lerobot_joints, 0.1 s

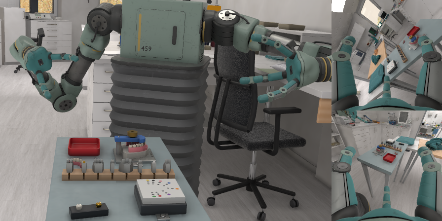R joints -14 25 51 139 -102 94 -128, 328 -280 170, 67 73 -16, 62 -66 -42, 142, tips 0 -82 147, 71 41 147, -71 41 147. L joints 54 68 -49 81 -43 77 142, 535 322 240, 31 -95 -8, -88 -25 -40, 142, tips 0 82 147, 71 -41 147, -71 -41 147. Torso joints 398. Base. Camera 1616 303 381, -96 -17 -22, -18 98 6
{"right_j1.pos": -14.3, "right_j2.pos": 25.4, "right_j3.pos": 50.5, "right_j4.pos": 138.6, "right_j5.pos": -102.0, "right_j6.pos": 93.6, "right_j7.pos": -127.5, "right_grip.pos": 100, "right_thumb_x.pos": 0.0, "right_thumb_y.pos": -81.8, "right_thumb_z.pos": 146.7, "right_index_x.pos": 70.7, "right_index_y.pos": 40.8, "right_index_z.pos": 146.7, "right_middle_x.pos": -70.7, "right_middle_y.pos": 40.8, "right_middle_z.pos": 146.7, "left_j1.pos": 54.4, "left_j2.pos": 68.2, "left_j3.pos": -48.9, "left_j4.pos": 80.8, "left_j5.pos": -43.1, "left_j6.pos": 77.2, "left_j7.pos": 142.5, "left_grip.pos": 100, "left_thumb_x.pos": 0.0, "left_thumb_y.pos": 82.0, "left_thumb_z.pos": 146.6, "left_index_x.pos": 71.1, "left_index_y.pos": -41.1, "left_index_z.pos": 146.5, "left_middle_x.pos": -71.1, "left_middle_y.pos": -41.0, "left_middle_z.pos": 146.5, "t1.pos": 397.7, "forward.pos": 0.0, "left.pos": 0.0, "turn_left.pos": 0.0}

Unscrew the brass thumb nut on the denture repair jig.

{"right_j1.pos": -14.6, "right_j2.pos": 25.4, "right_j3.pos": 51.0, "right_j4.pos": 138.3, "right_j5.pos": -101.6, "right_j6.pos": 93.7, "right_j7.pos": -128.0, "right_grip.pos": 100, "right_thumb_x.pos": 0.0, "right_thumb_y.pos": -81.8, "right_thumb_z.pos": 146.7, "right_index_x.pos": 70.7, "right_index_y.pos": 40.8, "right_index_z.pos": 146.8, "right_middle_x.pos": -70.7, "right_middle_y.pos": 40.8, "right_middle_z.pos": 146.8, "left_j1.pos": 54.2, "left_j2.pos": 68.6, "left_j3.pos": -48.8, "left_j4.pos": 81.6, "left_j5.pos": -42.8, "left_j6.pos": 76.4, "left_j7.pos": 142.9, "left_grip.pos": 100, "left_thumb_x.pos": 0.0, "left_thumb_y.pos": 82.0, "left_thumb_z.pos": 146.6, "left_index_x.pos": 71.1, "left_index_y.pos": -41.1, "left_index_z.pos": 146.5, "left_middle_x.pos": -71.1, "left_middle_y.pos": -41.0, "left_middle_z.pos": 146.5, "t1.pos": 397.7, "forward.pos": 3.9, "left.pos": 6.0, "turn_left.pos": -0.9}
